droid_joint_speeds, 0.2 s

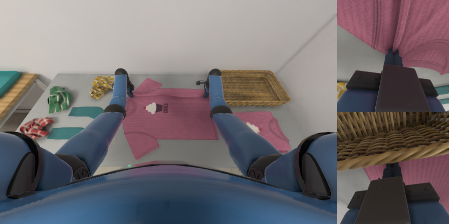R joints 8 44 47 0 -91 82, 672 -300 816, 0 0 -100, -100 0 0, 6. L joints 9 45 45 0 -90 -99, 674 306 816, 0 -1 -100, -100 0 0, 5. Torso joints 640. Base. Head 0 60. Camera 97 0 1549, 50 0 -87, 0 -100 0

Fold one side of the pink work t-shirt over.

[0.00, -0.01, 0.04, 0.00, -0.03, 0.00, 0.94, 0.00, -0.01, 0.04, 0.00, -0.03, 0.00, 1.00, 0.000, 0.000, 0.000, 0.00, 0.00, 0.00]
